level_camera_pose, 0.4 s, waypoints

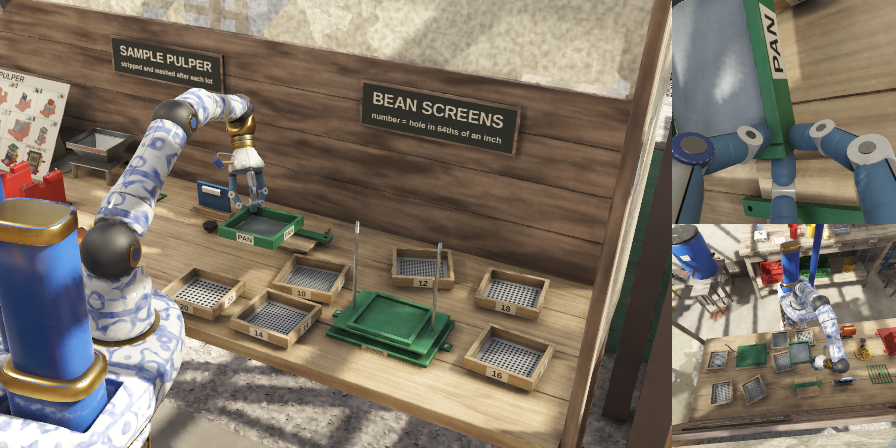R -186 921 1798, 16 86 -49, -28 52 81, 11, tips 0 -15 146, 11 6 145, -11 6 145. Base. Camera 1859, 1 47 88, 100 -3 0
R454730699516586451472552581011t500500500i500500500m500500500 B500500500

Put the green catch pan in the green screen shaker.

R467711689516585450472553580000t500519489i481488487m519488487
